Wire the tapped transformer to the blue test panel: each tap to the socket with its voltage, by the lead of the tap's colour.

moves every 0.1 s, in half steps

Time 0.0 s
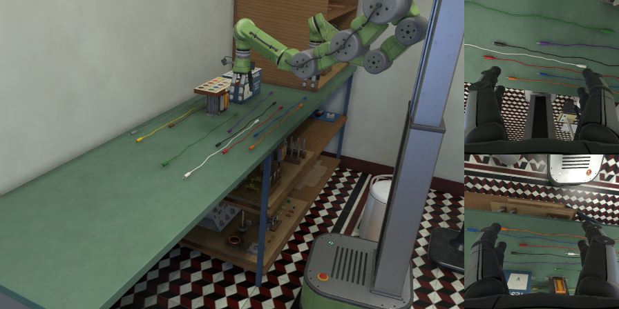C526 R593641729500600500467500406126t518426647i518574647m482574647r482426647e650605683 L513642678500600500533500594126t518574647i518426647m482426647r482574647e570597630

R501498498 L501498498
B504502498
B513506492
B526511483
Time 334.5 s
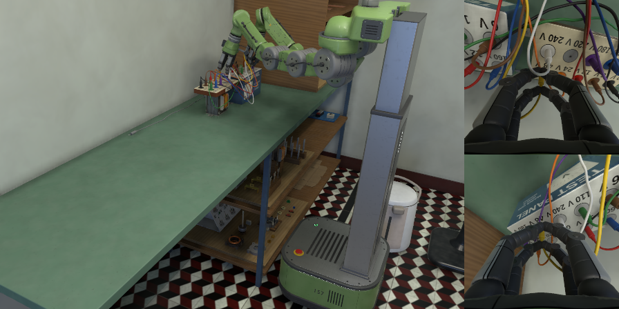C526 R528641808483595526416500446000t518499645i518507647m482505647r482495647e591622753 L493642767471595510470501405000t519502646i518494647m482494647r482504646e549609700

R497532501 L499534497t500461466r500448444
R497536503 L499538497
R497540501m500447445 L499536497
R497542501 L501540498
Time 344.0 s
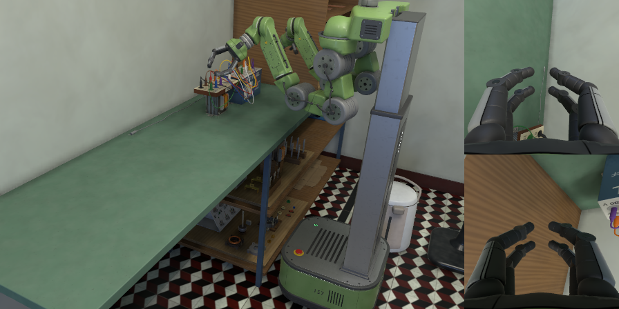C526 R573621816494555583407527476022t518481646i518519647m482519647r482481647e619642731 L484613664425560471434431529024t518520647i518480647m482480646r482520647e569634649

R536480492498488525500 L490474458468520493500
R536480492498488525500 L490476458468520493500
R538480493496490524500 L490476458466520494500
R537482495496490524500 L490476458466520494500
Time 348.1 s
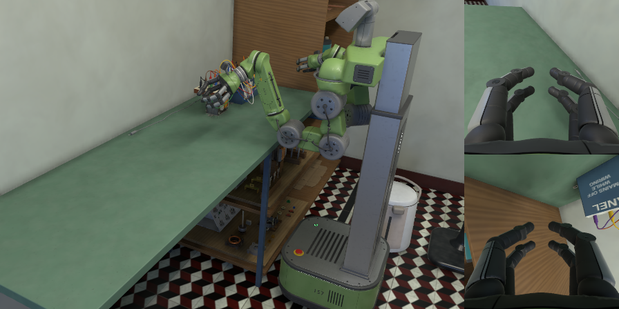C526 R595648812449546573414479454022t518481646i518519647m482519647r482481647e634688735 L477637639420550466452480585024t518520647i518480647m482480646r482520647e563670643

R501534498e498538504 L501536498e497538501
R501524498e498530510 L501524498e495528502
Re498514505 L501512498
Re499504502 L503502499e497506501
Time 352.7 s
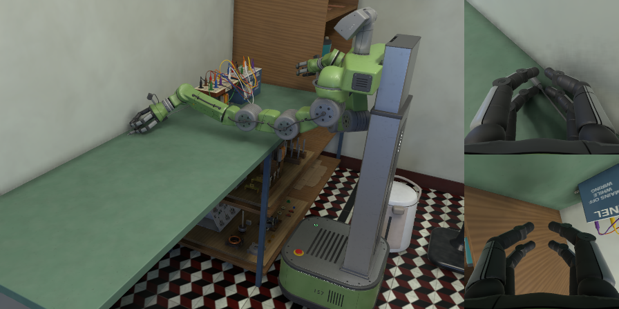C526 R595652812449546573414479454022t518481646i518519647m482519647r482481647e634694737 L401682676419550470465500594006t518511646i518489646m482489646r482514647e522662662

L500502496i500510496m500510496r500488495
L497502488t500496499i500506498m500506498r500492498
L491500476r500495499
L492500459
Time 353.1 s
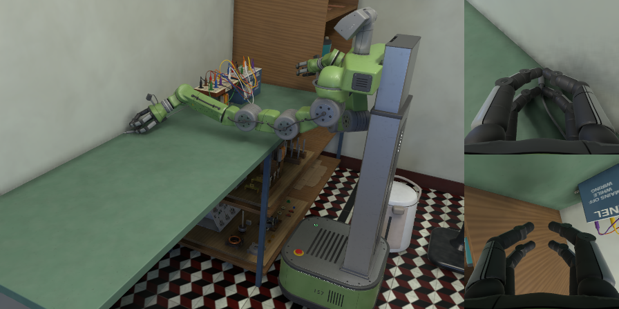C526 R595652812449546573414479454022t518481646i518519647m482519647r482481647e634694737 L400682674419550469465500594000t518507645i518494644m482493645r482508645e521662661

L497500444501498498500t500501502i500498502m500496502r500504502
L510500428502496496500t500499502i500500503
L522500416502492495500i500501502
L534502408503488493500t500496501i500504501
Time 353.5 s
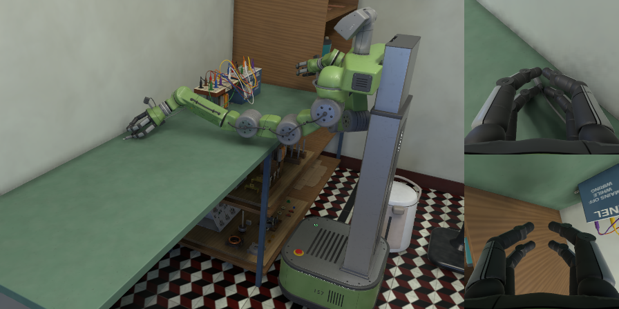C526 R595652812449546573414479454022t518481646i518519647m482519647r482481647e634694737 L402682660421552468462500593000t518508647i518493647m482489646r482513647e522667655

L540502404503488493500t500494500i500506500
L543502403503486493500t500494499i500506499
L544502401504486491500t500496498i500506497m500504499r500495498
L545502404502486490500t500492496i500512494m500510497r500489496
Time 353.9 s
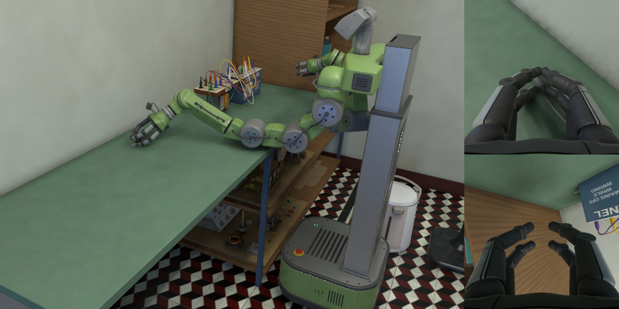C526 R595652812449546573414479454022t518481646i518519647m482519647r482481647e634694737 L410682641426557463454499589000t518506648i518493648m482490646r482513647e526673646

L545504404502486490500t500490495i500514493m500511496r500487495
L545502404504484491500
L546502402503482493500
L547502403502478495500
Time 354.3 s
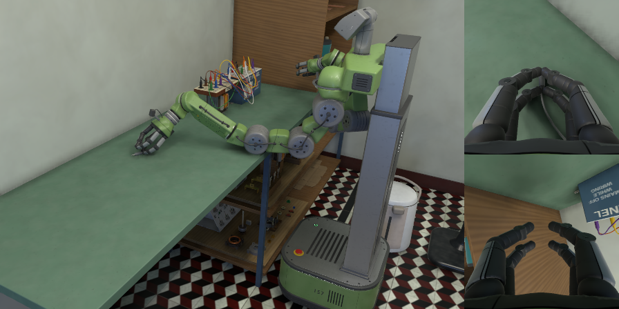C526 R595652812449546573414479454022t518481646i518519647m482519647r482481647e634694737 L419681621434562458446499584000t518505647i518494648m482493646r482510646e530676638

L501500498500500500500
hold
hold
hold
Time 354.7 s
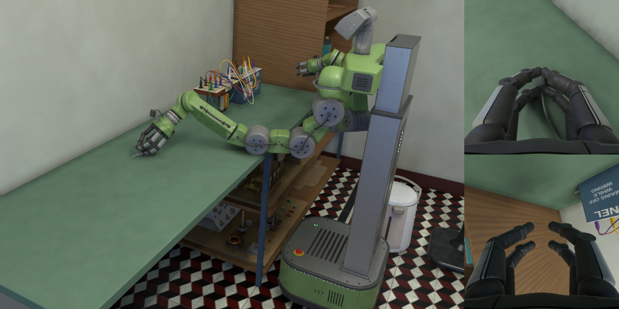C526 R595653812449546573414479454022t518481646i518519647m482519647r482481647e634694737 L419681621434562458446499584000t518505647i518494648m482493646r482510646e530676638

hold
hold
R501496498
R501494498
R501488498e500490500 Le502494501
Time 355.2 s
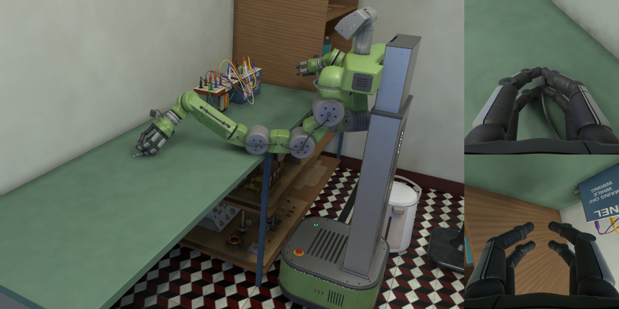C526 R595652812449546573414479454022t518481646i518519647m482519647r482481647e634694737 L419681621434562458445499584000t518505647i518494648m482493646r482510646e530676638

R499484497e501484498 Le504492500
R501478498e501480498 L500498500e504488500
R503476499e500476500 Le504490500
R504470500e500472500 Le506486501
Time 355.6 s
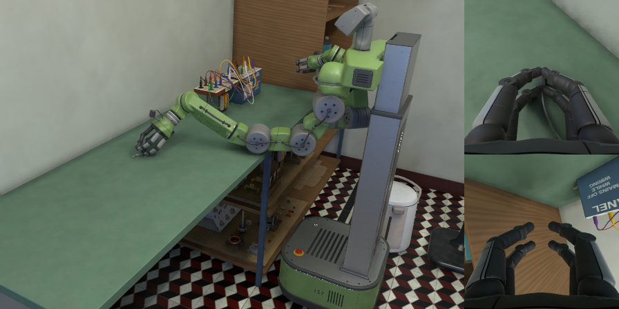C526 R594647812449546573414479454022t518481646i518519647m482519647r482481647e634690737 L419682621434562457445499584000t518505647i518494648m482493646r482510646e530674638

R503468499e500468500 Le507484499
R503464499e499466502 Le509482500
R500462500e498464504 Le507484499
R502458501e498462505 Le506484501
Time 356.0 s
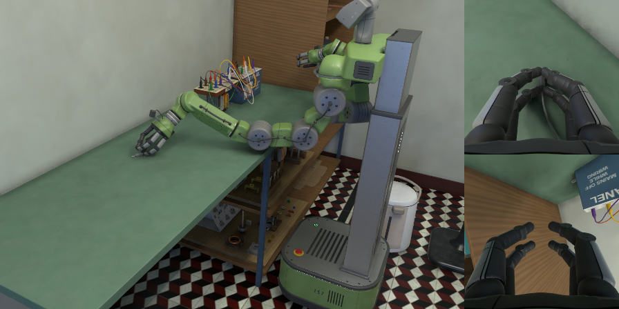C526 R594639812449546573414479454022t518481646i518519647m482519647r482481647e634683737 L419682621434562458445499584000t518505647i518494648m482493646r482510646e532671638

R503462499e498464504 Le507484499
R503466499e499468502 Le507482499
R503470499e498470499 L503500499e507482499
R502470501e500470500 Le507482499
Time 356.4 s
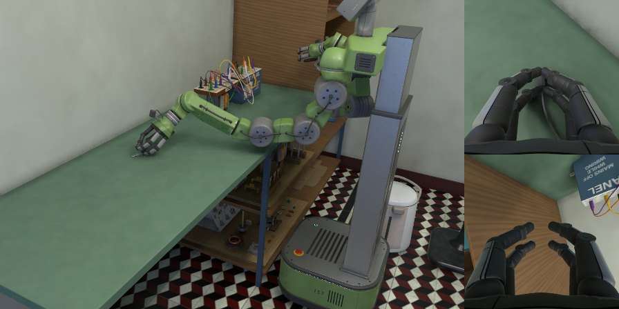C526 R594633812449546573414479454022t518481646i518519647m482519647r482481647e634676738 L419682621434562457445499584000t518505647i518494648m482493646r482510646e533667638

R503470499e499470497 Le504484500
R501472498e499472497 Le504484500
R501474498e498474499 Le504484500
R502474501e497476501 Le504484500
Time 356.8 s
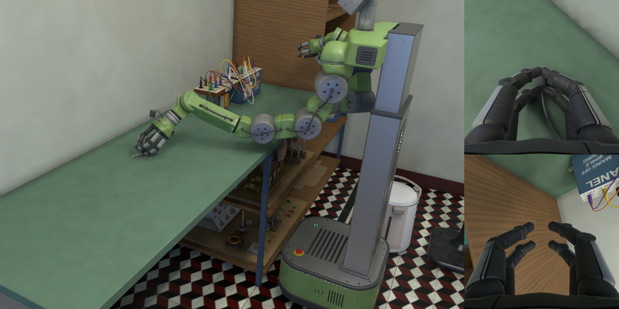C526 R594627812449546573414479454022t518481646i518519647m482519647r482481647e634670737 L419682621434562457446499584000t518505647i518494648m482493646r482510646e534664637

R502476501e499476502 Le504486500
R503476499e498478499 Le503486499
R503476499e498478499 Le503486499
R503478499e498480499 Le503486499
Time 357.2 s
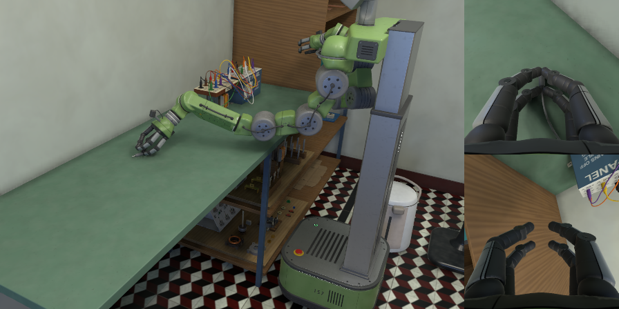C526 R594622812449546573414479454022t518481646i518519647m482519647r482481647e634665738 L419682621434562458446499584000t518505647i518494648m482493646r482510646e535661637

R503480499e497480501 Le503488499
R503484499e498484499 Le503488499
R502484501e498484499 Le503488499
R502482501e497482501 Le502488501
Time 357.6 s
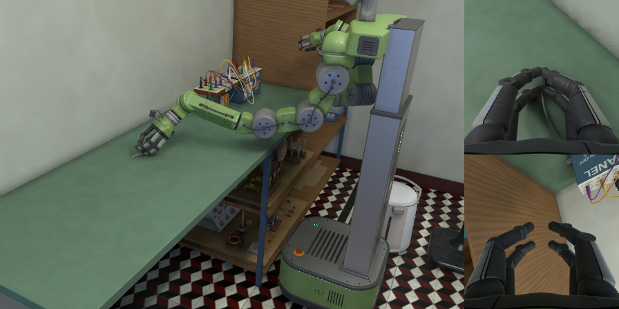C526 R594619812449546573414479454022t518481646i518519647m482519647r482481647e634661737 L419682621434562458445499584000t518505647i518494648m482493646r482510646e536658637

R501482498e497482501 Le502490501
R501484498e498486499 Le502490501
R503486499e498486499 Le502490501
R503484499e499486502 Le502490501
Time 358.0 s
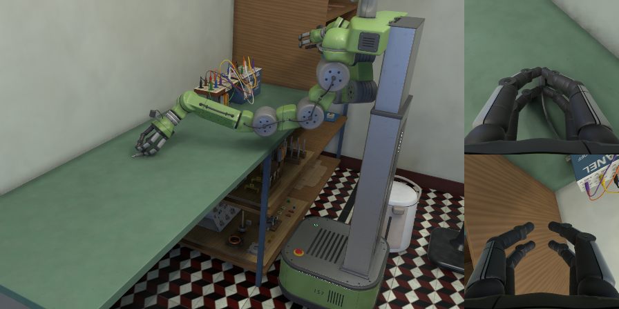C526 R594615812449546573414479454022t518481646i518519647m482519647r482481647e634658737 L419682621434562457445499584000t518505647i518494648m482493646r482510646e536656637

R503486499e498486499 L502498501e500492500
R502488501e498488499 Le500492500
R502488501e497490501 Le500492500
R503488499e497490501 Le500492500
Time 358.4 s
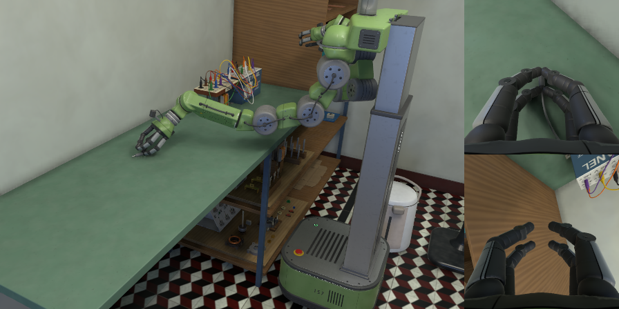C526 R594613812449546573414479454022t518481646i518519647m482519647r482481647e634656737 L419682621434562457446499584000t518505647i518494648m482493646r482510646e536654637

R503490499e498490499 Le500492500
R503490499e498490499 Le500492500
R503490499e497490501 Le500492500
R501490498e497490501 Le500494500
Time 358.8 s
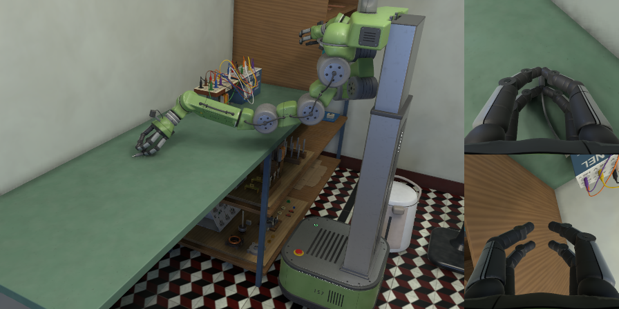C526 R594611812449546573414479454022t518481646i518519647m482519647r482481647e634654737 L419682621434562457445499584000t518505647i518494648m482493646r482510646e537653637

R503492499e498492499 Le500494500
R502492501e498492499 Le500494500
R502492501e497492501 Le500494500
R501492498e497494501 Le500494500
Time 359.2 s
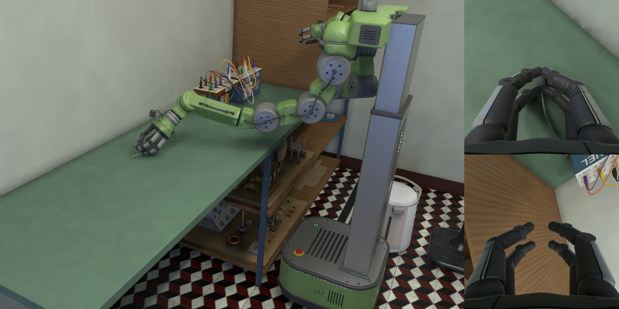C526 R594610812449546573414479454022t518481646i518519647m482519647r482481647e634652737 L419682621434562458446499584000t518505647i518494648m482493646r482510646e537652637

R503492499e497494501 Le500494500
R503492499e498492499 Le500494500
R503492499e498492499 L501496498e500494500
R503494499e501492494 Le500486500
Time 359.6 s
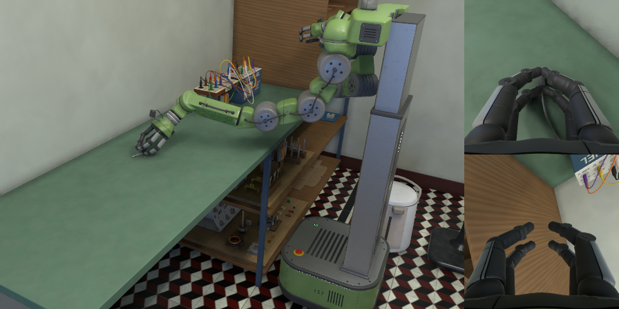C526 R594608812449546573414479454022t518481646i518519647m482519647r482481647e634651737 L419682621434562458446499584000t518505647i518494648m482493646r482510646e537651637

R503494499
hold
hold
hold
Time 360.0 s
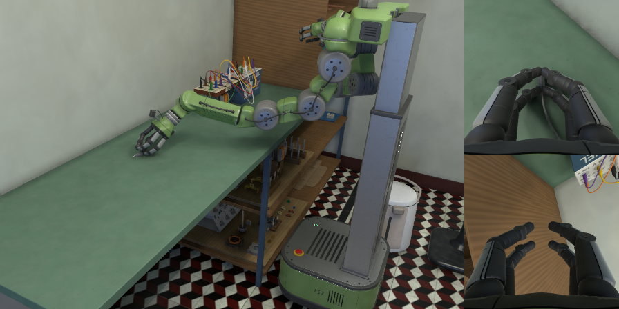C526 R594608812449546573414479454022t518481646i518519647m482519647r482481647e634650737 L419682621434562458445499584000t518505647i518494648m482493646r482510646e537649637

hold
L522498481500488500500
L539498461500478500500
L549498449500472500500
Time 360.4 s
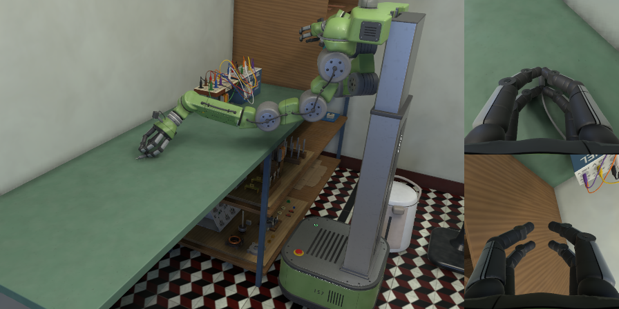C526 R594608812449546573414479454022t518481646i518519647m482519647r482481647e634650737 L424682616438562451438499578000t518505647i518494648m482493646r482510646e539650637

L548496447500472500500
L549496443500472500500
L550496437500472500500
L555500430498470499500
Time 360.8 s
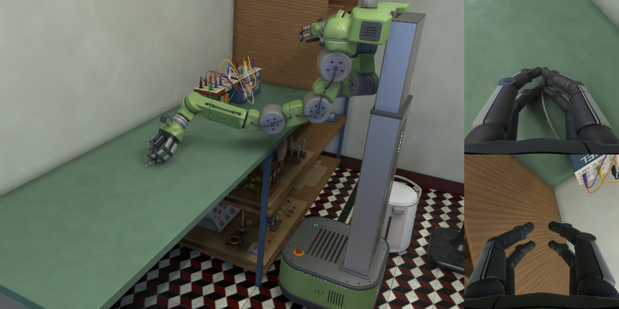C526 R594608812449546573414479454022t518481646i518519647m482519647r482481647e634650737 L435681603449562440423499564000t518505647i518494648m482493646r482509646e542652634

L556498422498470499500
L558498419498470499500
L559498417500470500500
L559500417500470500500
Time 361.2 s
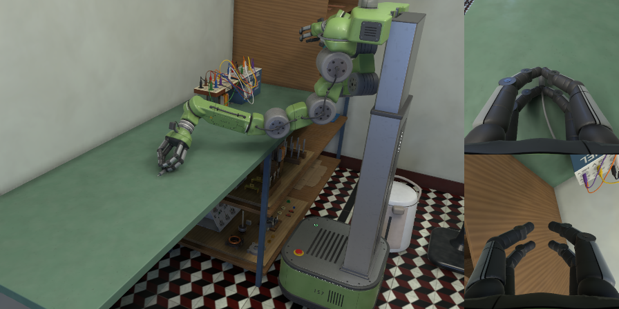C526 R594608812449546573414479454022t518481646i518519647m482519647r482481647e634650737 L447681586463562431412499547000t518505647i518494648m482493646r482509646e546654630

L554498412500470500500
R502500501 L542498409498468499500
L531498406498466499500
L523498403501466498500
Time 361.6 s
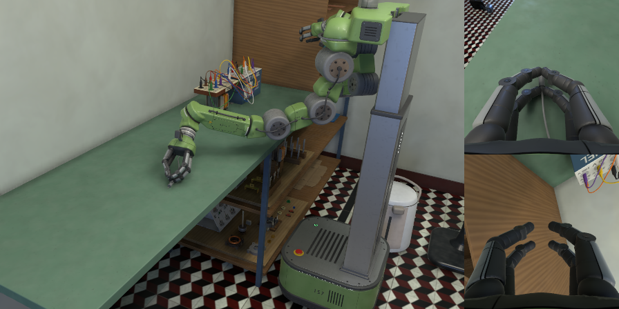C526 R594608812449546573414479454022t518481646i518519647m482519647r482481647e634650737 L455681567480562424403499525000t518505647i518494648m482493646r482509646e545653624

L518498401501466498500
L516498400498464499500
L514498404498466499500
L512496413500474500500
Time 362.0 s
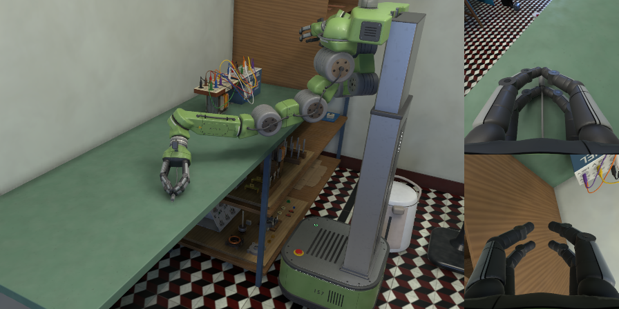C526 R594608812449546573414479454022t518481646i518519647m482519647r482481647e634650737 L458681546500561421400500501000t518505647i518494648m482493646r482509646e535646615

L511496426499482502500
L510496439499490502500
L506498452t500491496r500491497
L503498473t500497497i500507496m500503498r500495498
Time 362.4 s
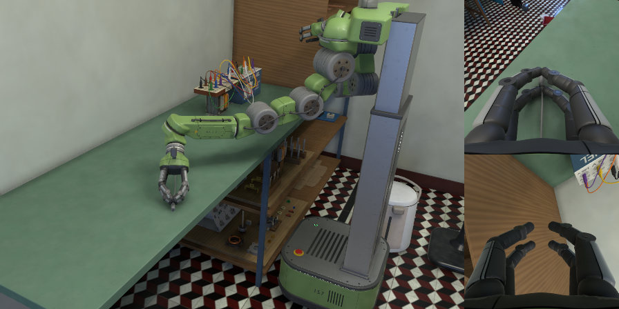C526 R594608812449546573414479454022t518481646i518519647m482519647r482481647e634650737 L460681535505561421400500494000t518505647i518494648m482493646r482509646e530641608

L502498490500500500500t500506499i500496498m500495500r500503500
Lt500513499i500488499m500489501r500509501
Lt500512500i500487500m500489501r500510501
hold
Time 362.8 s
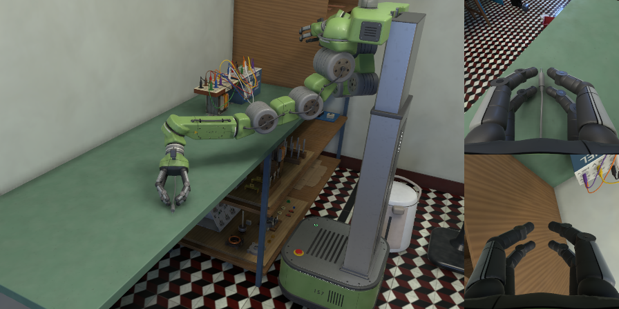C526 R594608812449546573414479454022t518481646i518519647m482519647r482481647e634650737 L460681533505561421400500494017t518517647i518484646m482483646r482517647e530640608

hold
Lr500501500
L504494502
L503478503
L501456507
